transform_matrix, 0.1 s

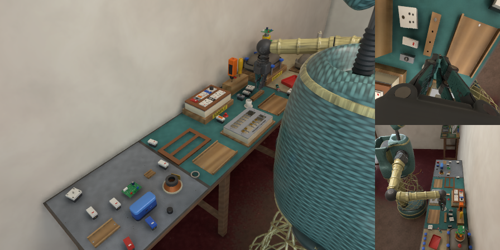R 509 -738 117, 1 -1 -100, -98 18 -1, 8. Camera 63 655 933, 46 -65 -61, -84 -54 -6
matrix: -0.179 -0.984 0.011 0.509 -0.984 0.179 -0.007 -0.738 0.005 -0.012 -1.000 0.117; gripper: 0.008

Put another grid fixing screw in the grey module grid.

matrix: -0.178 -0.984 0.004 0.483 -0.984 0.178 0.000 -0.686 -0.001 -0.004 -1.000 0.118; gripper: 0.000
